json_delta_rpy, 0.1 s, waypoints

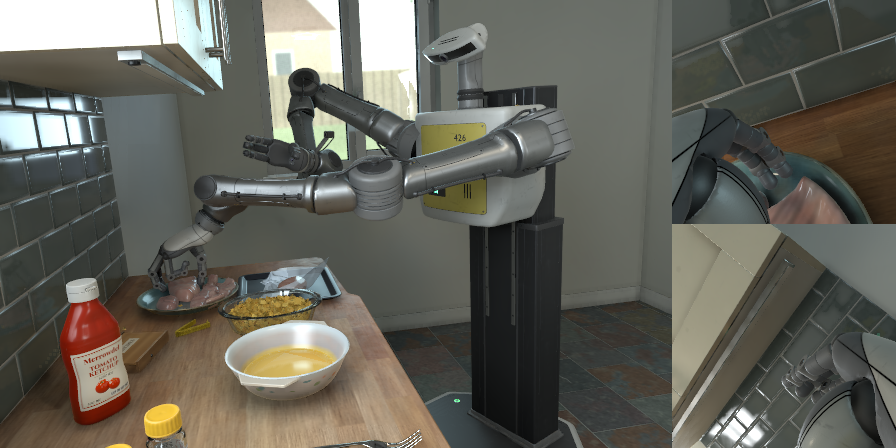R 504 -219 317, 63 77 11, 72 -63 28, 104, tips 9 -10 133, 25 112 135, 7 113 135, -11 113 131. L 760 -223 37, 0 -24 -97, -99 17 -4, 66, tips 12 -10 134, 25 -93 135, 7 -92 135, -11 -43 72. Camera 1036 889 370, -52 -83 -20, -84 54 -6

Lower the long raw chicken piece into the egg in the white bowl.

{"right": {"position": {"x": 0.0, "y": -0.3, "z": -0.1}, "rotation": {"roll": -0.1, "pitch": 0.0, "yaw": 0.0}}, "left": {"position": {"x": 0.0, "y": -0.3, "z": -9.7}, "rotation": {"roll": 0.0, "pitch": -0.1, "yaw": -0.5}, "thumb": {"thumb_x": -0.4, "thumb_y": 0.2, "thumb_z": -0.1}, "index": {"index_x": 0.0, "index_y": -0.2, "index_z": 0.0}, "middle": {"middle_x": 0.0, "middle_y": -0.2, "middle_z": 0.0}, "ring": {"ring_x": 0.0, "ring_y": 0.0, "ring_z": 0.1}}}
